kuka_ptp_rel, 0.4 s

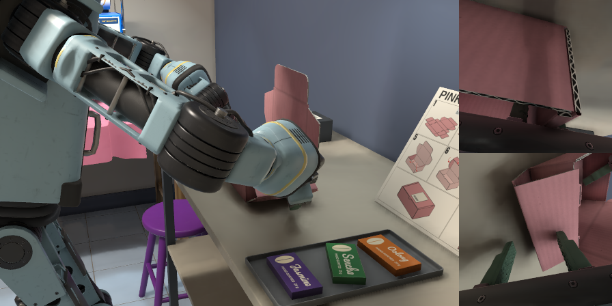R joints 65 53 -79 93 106 -33 25, 495 -183 50, 28 70 -65, 4 67 74, 62. L joints 75 30 -93 99 33 -69 79, 512 115 24, 51 -2 -86, 4 100 0, 17. Torso joints 498. Base. Camera 33 -1086 494, 31 89 -33, 94 -34 -1

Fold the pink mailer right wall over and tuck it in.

R: PTP_REL {A1 4.59, A2 1.16, A3 -8.26, A4 7.87, A5 -26.53, A6 12.30, A7 28.82}
R: GRIP(55.5)
L: PTP_REL {A1 0.04, A2 -0.03, A3 0.01, A4 0.03, A5 0.00, A6 -0.07, A7 0.01}
L: GRIP(15.9)
